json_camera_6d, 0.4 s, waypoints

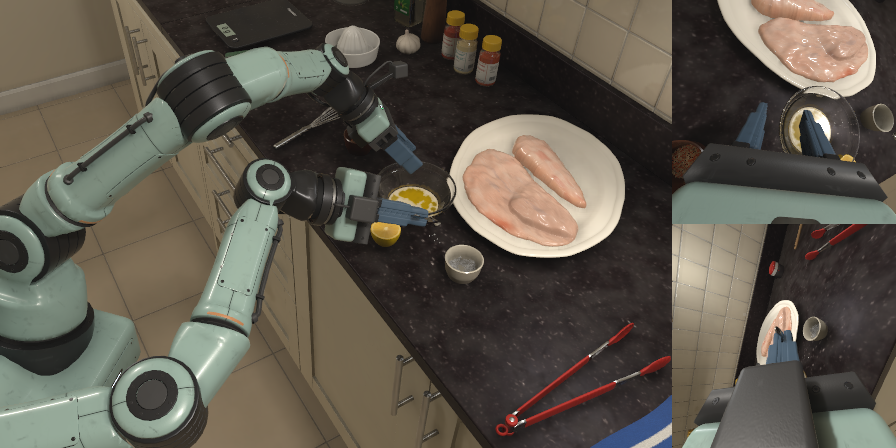R 113 -11 948, 93 15 33, -20 97 11, 1. L 128 -119 1177, 66 57 49, 11 58 -81, 47. Camera 1722, 0 -71 -70
{"right": {"position": [0.113, -0.011, 0.948], "rotation": [0.304, 0.170, -0.937, -0.195, 0.974, 0.114], "gripper": 0.001}, "left": {"position": [0.128, -0.119, 1.177], "rotation": [0.741, -0.591, -0.320, 0.110, 0.576, -0.810], "gripper": 0.047}}

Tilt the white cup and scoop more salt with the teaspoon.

{"right": {"position": [0.128, 0.082, 0.881], "rotation": [0.166, 0.412, -0.896, -0.332, 0.879, 0.343], "gripper": 0.000}, "left": {"position": [0.140, -0.115, 1.120], "rotation": [0.740, -0.540, -0.400, 0.014, 0.608, -0.794], "gripper": 0.078}}
